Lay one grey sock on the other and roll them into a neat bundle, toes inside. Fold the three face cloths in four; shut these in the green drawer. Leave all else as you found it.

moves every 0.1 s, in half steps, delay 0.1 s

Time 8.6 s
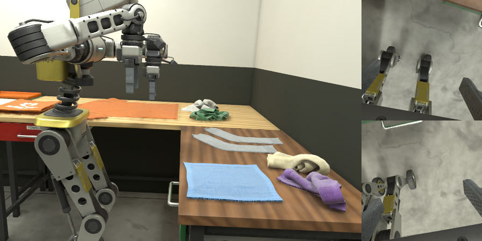C513 R464531474500600500504500400110e410500432 L472548552500600500504500400110e471500624

hold
hold
hold
hold
hold
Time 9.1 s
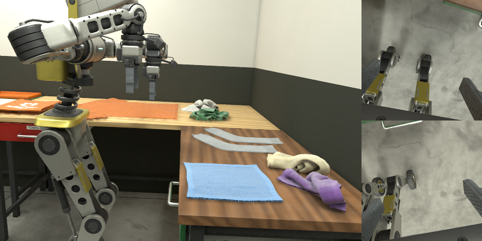C513 R464531474500600500504500400110e410500432 L472548552500600500504500400110e471500624

E496495
E481476
E463452
E452438
E459446
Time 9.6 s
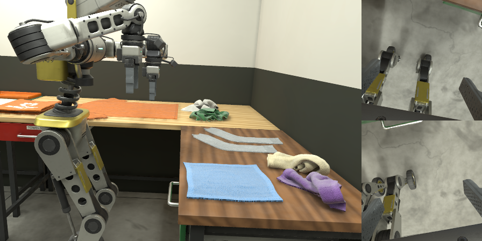C513 R464531474500600500504500400110e410500432 L472548552500600500504500400110e471500624

hold
hold
hold
hold
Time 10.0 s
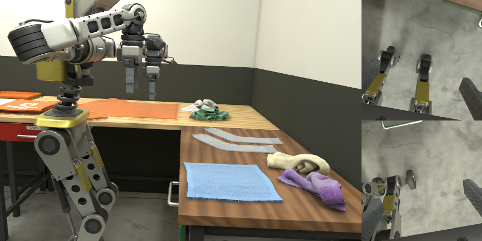C513 R464531474500600500504500400110e410500432 L472548552500600500504500400110e471500624

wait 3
B503500500
B512500500
B524500500
B536500500
